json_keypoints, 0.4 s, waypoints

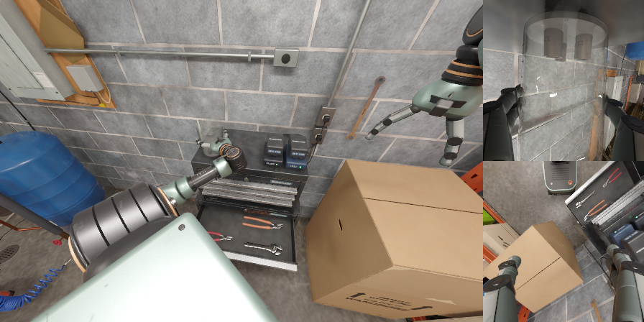R 623 11 1341, 0 0 -100, 0 100 0, 126, tips 0 -75 146, 12 74 147, -12 74 147. L 442 611 1157, 21 97 -15, -98 21 0, 110, tips 0 62 146, 12 -63 147, -12 -67 147. Camera 112 62 1583, 51 53 -68, 72 -69 0
{"right": {"points": [623.5, 11.2, 1461.1, 623.2, -62.1, 1341.3, 623.2, 84.0, 1340.9], "thumb": [0.0, -74.9, 145.6], "index": [11.5, 73.6, 146.7], "middle": [-11.5, 73.6, 146.7]}, "left": {"points": [417.5, 494.8, 1175.5, 378.9, 624.3, 1157.2, 505.7, 597.2, 1157.3], "thumb": [0.0, 61.9, 146.1], "index": [11.5, -63.0, 146.9], "middle": [-11.5, -66.8, 147.5]}}

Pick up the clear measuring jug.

{"right": {"points": [623.9, 10.9, 1461.1, 623.5, -62.4, 1341.2, 623.5, 83.7, 1341.0]}, "left": {"points": [417.9, 494.4, 1187.6, 388.4, 621.9, 1169.2, 496.8, 598.8, 1169.3], "thumb": [0.0, 42.5, 147.9], "index": [11.5, -43.9, 149.0], "middle": [-11.5, -51.1, 150.0]}}
